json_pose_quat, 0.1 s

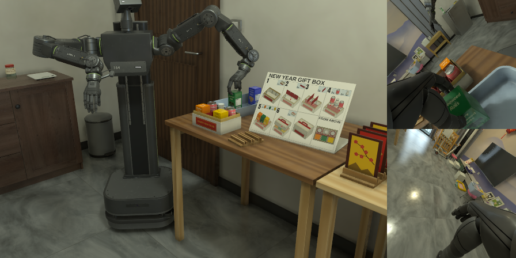R 556 -90 925, 0 0 -100, 100 0 0, 81, tips 13 -10 103, 18 89 104, 3 90 105, -11 90 102, -24 88 86. L 263 570 901, 0 0 -100, -57 82 0, 47, tips 13 -9 104, 20 -69 106, 5 -69 105, -8 -33 49, -17 -33 44. Base. Camera 2113 290 1386, -94 3 -35, 4 100 -2
{"right": {"position": [0.556, -0.090, 0.925], "rotation": [0.001, -0.708, -0.707, 0.001], "gripper": 0.081, "thumb": [0.013, -0.010, 0.103], "index": [0.018, 0.089, 0.104], "middle": [0.003, 0.090, 0.105], "ring": [-0.011, 0.090, 0.102], "little": [-0.024, 0.088, 0.086]}, "left": {"position": [0.263, 0.570, 0.901], "rotation": [0.001, -0.298, 0.955, 0.000], "gripper": 0.047, "thumb": [0.013, -0.009, 0.104], "index": [0.020, -0.069, 0.106], "middle": [0.005, -0.069, 0.105], "ring": [-0.008, -0.033, 0.049], "little": [-0.017, -0.033, 0.044]}, "base": [0.000, 0.000, 0.000]}

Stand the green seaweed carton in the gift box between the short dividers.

{"right": {"position": [0.555, -0.090, 0.925]}, "left": {"position": [0.274, 0.559, 0.953], "rotation": [0.001, -0.304, 0.953, 0.000], "gripper": 0.032, "thumb": [0.014, -0.020, 0.103], "index": [0.019, -0.062, 0.105], "middle": [0.005, -0.063, 0.104], "ring": [-0.008, -0.034, 0.048], "little": [-0.017, -0.034, 0.044]}}
